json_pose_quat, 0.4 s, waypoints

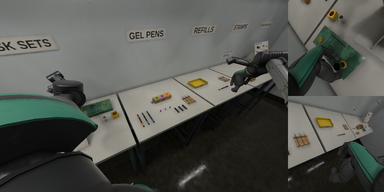R 728 -92 267, 0 -1 -100, 100 9 0, 26, tips 16 19 107, 16 76 108, 6 43 75, -10 40 66, -22 39 60. L 213 758 96, -26 24 -94, -68 65 35, 36, tips 15 -21 125, 24 -72 125, 6 -72 126, -10 -40 65, -22 -40 58. Base. Head 35 38. Camera 83 50 581, 63 45 -63, 57 -82 -2
{"right": {"position": [0.728, -0.092, 0.267], "rotation": [0.001, 0.675, 0.738, -0.004], "gripper": 0.026, "thumb": [0.016, 0.019, 0.107], "index": [0.016, 0.076, 0.108], "middle": [0.006, 0.043, 0.075], "ring": [-0.010, 0.040, 0.066], "little": [-0.022, 0.039, 0.060]}, "left": {"position": [0.213, 0.758, 0.096], "rotation": [0.073, 0.389, -0.904, -0.162], "gripper": 0.036, "thumb": [0.015, -0.021, 0.125], "index": [0.024, -0.072, 0.125], "middle": [0.006, -0.072, 0.126], "ring": [-0.010, -0.040, 0.065], "little": [-0.022, -0.040, 0.058]}, "base": [0.000, 0.000, 0.000], "head": [0.611, 0.656]}

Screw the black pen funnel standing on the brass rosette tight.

{"right": {"gripper": 0.027, "thumb": [0.016, 0.018, 0.107], "middle": [0.006, 0.043, 0.074], "little": [-0.021, 0.039, 0.060]}, "left": {"position": [0.215, 0.759, 0.096], "rotation": [0.104, 0.572, -0.801, -0.143], "gripper": 0.034, "ring": [-0.010, -0.040, 0.066], "little": [-0.022, -0.040, 0.059]}, "head": [0.611, 0.655]}
